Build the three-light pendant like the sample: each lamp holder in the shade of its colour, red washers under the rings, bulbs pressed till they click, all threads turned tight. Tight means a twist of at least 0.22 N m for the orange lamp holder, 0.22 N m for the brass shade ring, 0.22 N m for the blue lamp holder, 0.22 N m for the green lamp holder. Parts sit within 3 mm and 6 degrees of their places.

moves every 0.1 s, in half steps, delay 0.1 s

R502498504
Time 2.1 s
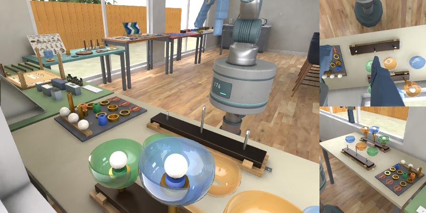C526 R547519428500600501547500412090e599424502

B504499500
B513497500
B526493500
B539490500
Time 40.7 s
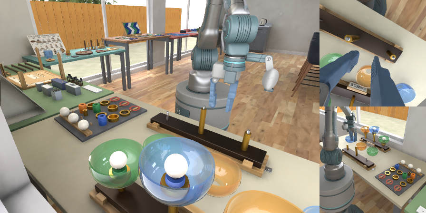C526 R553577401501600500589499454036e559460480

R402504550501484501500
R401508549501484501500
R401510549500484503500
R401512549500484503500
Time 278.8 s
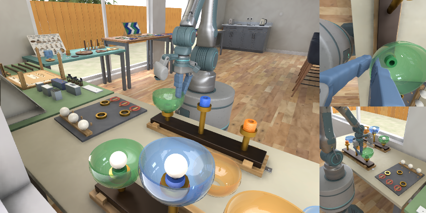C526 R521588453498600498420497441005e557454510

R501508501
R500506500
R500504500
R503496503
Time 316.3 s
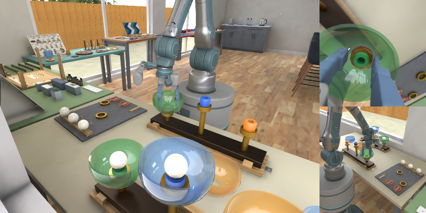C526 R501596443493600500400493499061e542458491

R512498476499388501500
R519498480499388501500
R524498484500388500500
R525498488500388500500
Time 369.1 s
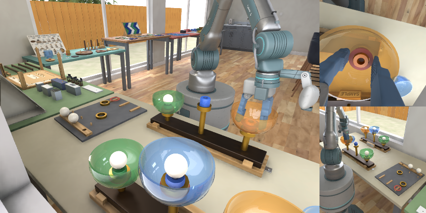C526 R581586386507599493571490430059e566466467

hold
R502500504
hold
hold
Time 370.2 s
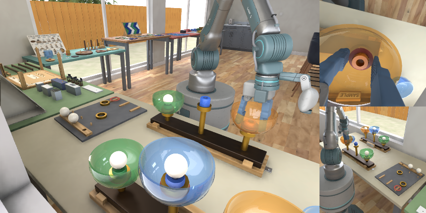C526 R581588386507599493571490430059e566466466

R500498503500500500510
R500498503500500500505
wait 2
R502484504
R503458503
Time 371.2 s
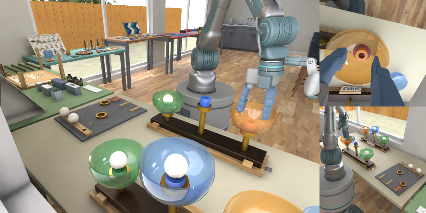C526 R581574386507599493571490430064e565463473

R447432532500486500500
R423458545500484500500
R409482554501482501500
R405496556501480501500
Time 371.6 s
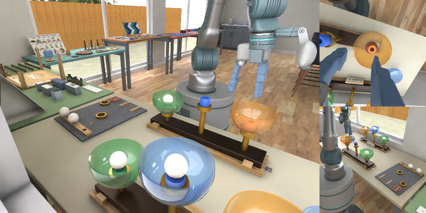C526 R571559392508599493577489437064e561458484

R405506556501478501500
R405512556500478503500
R405518556500478503500
R405520556502476504500
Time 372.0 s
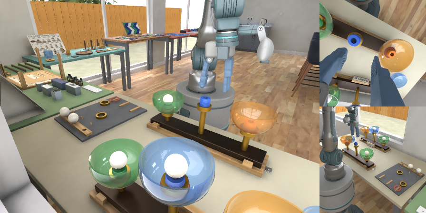C526 R550560403509599495586489451064e557456493

R405524556502474504500
R405524556502474504500
R405526556501474501500
R406528554501474501500
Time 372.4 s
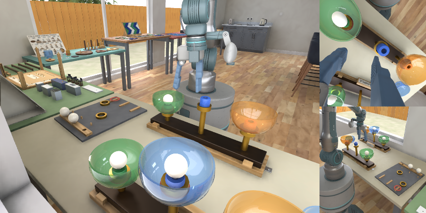C526 R529565415509600496594490468064e553456496

R406530554502474504500
R408530556502472504500
R406530554502472504500
R404530554502472504500
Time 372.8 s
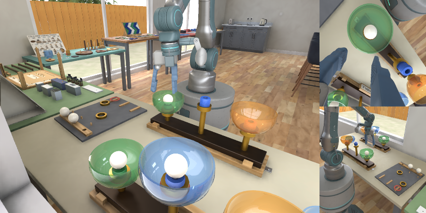C526 R509572426510600498599490488064e547457495

R405532556502472504500
R406532554500474503500
R406532554500474503500
R406534554502474504500
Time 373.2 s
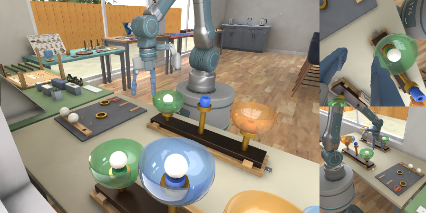C526 R489578437509600500599491508064e538459492

R408536553502474504500
R408536553502474504500
R408538553502476504500
R408540553500476503500
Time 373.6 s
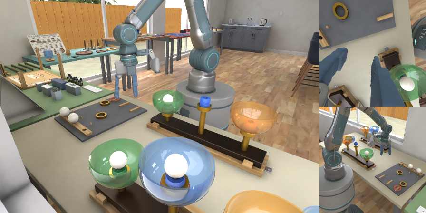C526 R468586448508600501596492528064e525463490

R409542551500478503500
R410544550502480504500
R413550550502480504500
R418556548500480503500
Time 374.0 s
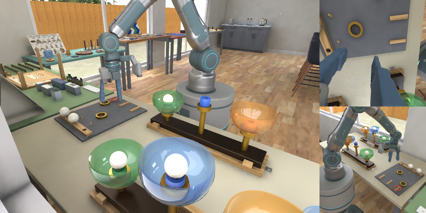C526 R449595459507600502590493543064e511470490

R432560540500484503500
R451558528500488503500
R472548515
R490534504501498501500
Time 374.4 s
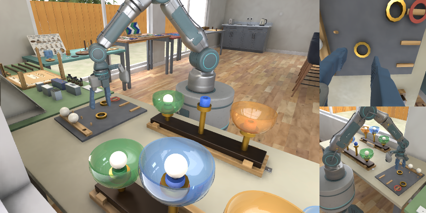C526 R434608468506600503584493554064e497479491

R500520500
R501510499
R501504501
R501502501
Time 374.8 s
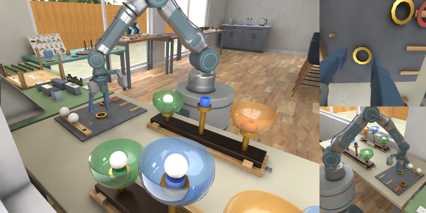C526 R432613468506600503583493555064e493482490

hold
hold
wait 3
R503498497
hold
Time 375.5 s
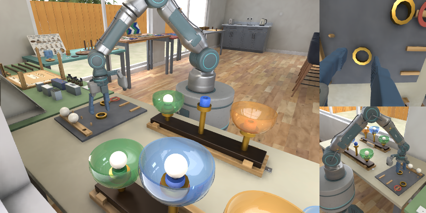C526 R432614469506600503583493555064e493483490

hold
hold
R504514501
R504528501
R501528501
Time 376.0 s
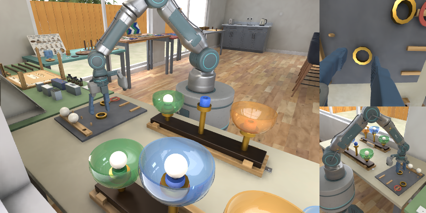C526 R433615468506600503583493555064e493483489

R499516499
R499508499
R500504497
hold
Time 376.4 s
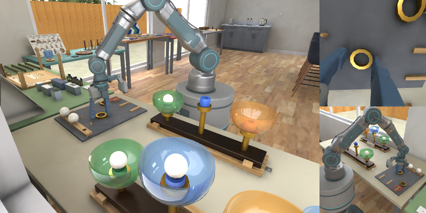C526 R432620468506600503583493555064e490486488

hold
hold
R501498501501498501481
hold
R503496500499500501500
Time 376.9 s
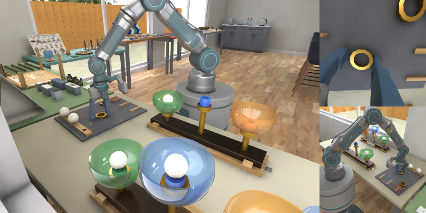C526 R432620468506600504583493555064e490486488

hold
hold
R500498500
R500490500
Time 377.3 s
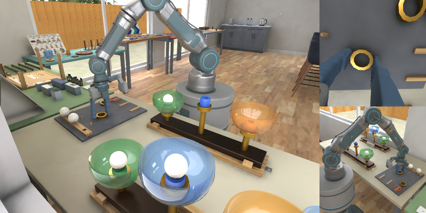C526 R432620468505600503583494555054e490486488

R503472500500498500500
R513448495500490500500
R528426488500480500500
R546416475500472500500
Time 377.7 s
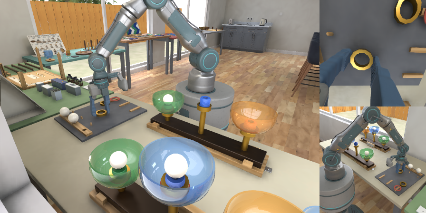C526 R433615468505600503581494558054e493483489

R563420466501468499500
R576428459501464499500
R583436454500460500500
R587442453500458500500
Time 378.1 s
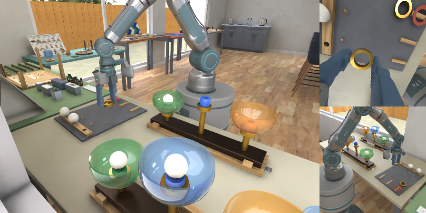C526 R445598461504600505565494576054e508471489

R587448453500456497500
R588452452500454497500
R590454450499454499500
R592456450500452500500
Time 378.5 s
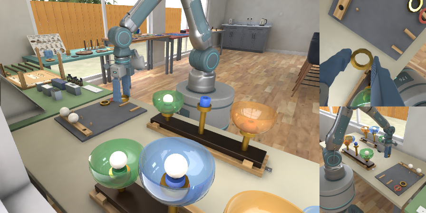C526 R464587450502600506536494593054e525463490

R592458450501450499500
R591462449500448497500
R592464447499448499500
R594464449499448499500
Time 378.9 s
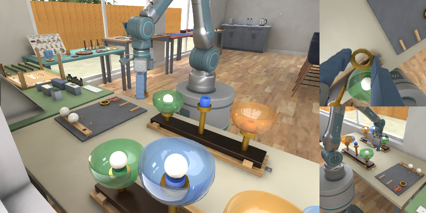C526 R483578439499600507500493600054e538459491

R595464450499448499500
R594466449500448497500
R594466449500448497500
R594466449500448497500
